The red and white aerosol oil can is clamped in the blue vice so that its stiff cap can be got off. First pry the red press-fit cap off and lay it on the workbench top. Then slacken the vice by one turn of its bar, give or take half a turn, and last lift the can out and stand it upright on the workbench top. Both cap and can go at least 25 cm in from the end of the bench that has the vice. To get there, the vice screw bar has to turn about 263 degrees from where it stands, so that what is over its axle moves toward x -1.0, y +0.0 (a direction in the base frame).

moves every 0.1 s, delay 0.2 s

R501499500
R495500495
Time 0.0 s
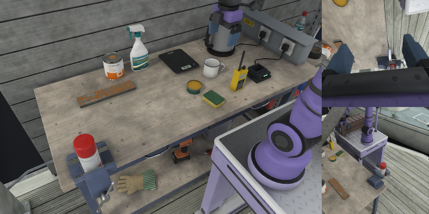C545 R554611451500600499548499412094e608530367

R485502488501501500500
R474504480
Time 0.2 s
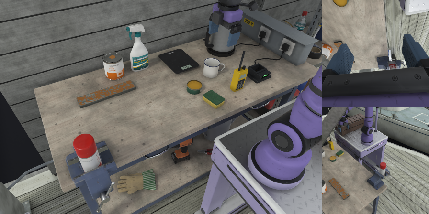C545 R553611450500600499548499412094e608530367

R464506472500501500500
R459507468500502501500
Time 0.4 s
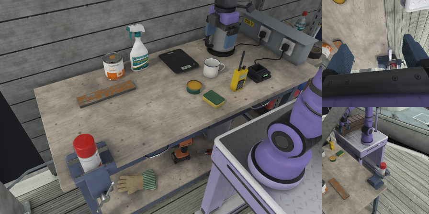C545 R547612446500600500547500412094e608530367

R457507467500502501500
R457506467500502500500
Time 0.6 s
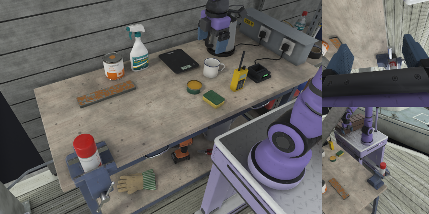C545 R538614439500600500546500411094e607530367

R457506466500502500500
R458506467500502501500
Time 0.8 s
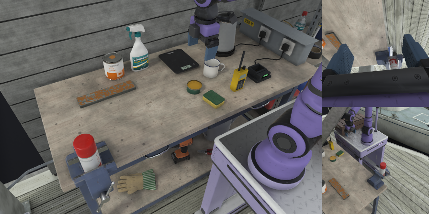C545 R528616432501600500545500411094e605530369

R457506467
R457507467499502501500
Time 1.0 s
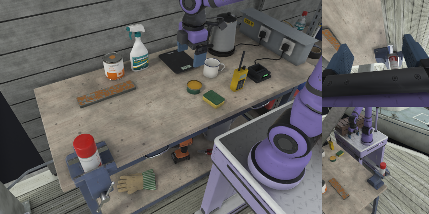C545 R519617424501600501543500410094e601530371

R458507467
R458506468500502501500
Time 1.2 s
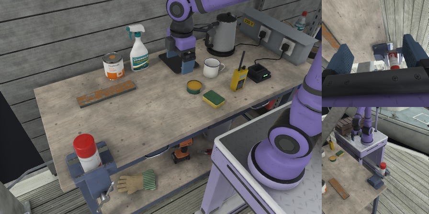C545 R509619417500600500542500409094e597530374

R457506467
R457506467500502500500
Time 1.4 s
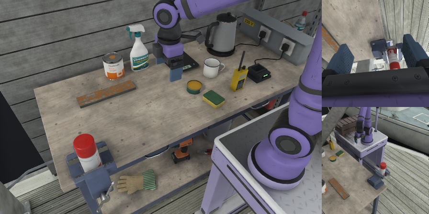C545 R500621409500600500541500409094e591531377

R457506467e467507517
R458506468499502501500
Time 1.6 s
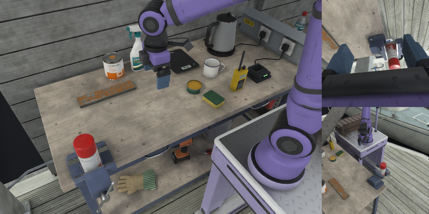C545 R490622402501600501540500408094e584532380

R459506469
R458506467500502501500
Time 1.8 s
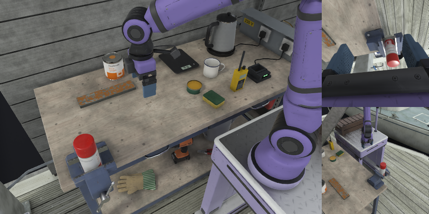C545 R481624395501600500538500408094e577534384

R458506467
R458507467500502501500
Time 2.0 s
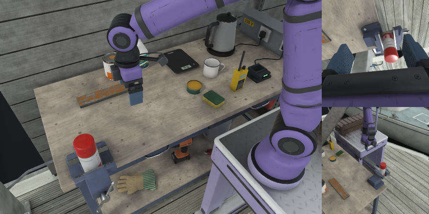C545 R471625388500600500537500407094e568536386

R458509468
R459513469499502500500
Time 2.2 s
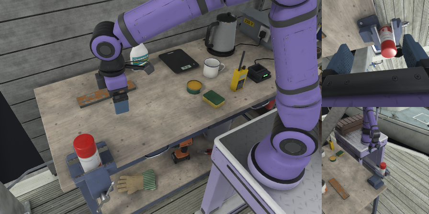C545 R461627380500600501536501407094e559540386

R461518470499502500500
R469519476
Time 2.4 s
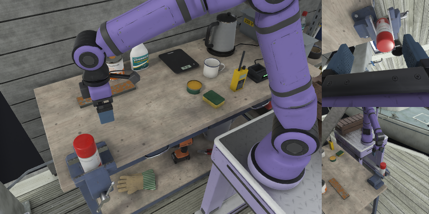C545 R452630373501600500535500406094e549544386

R479517483500501501500e475516499
R489511490
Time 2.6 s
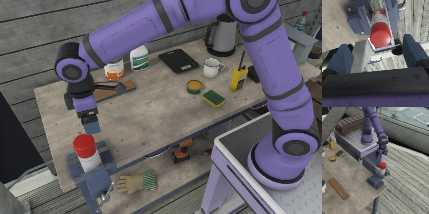C545 R444635367501600500534500406094e541549385

R497504497
hold
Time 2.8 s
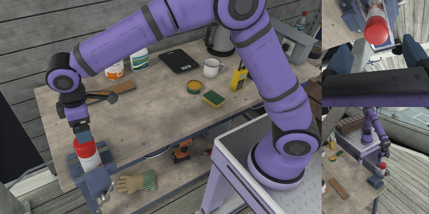C545 R441638365501600500533500406094e538551385

hold
R502498500
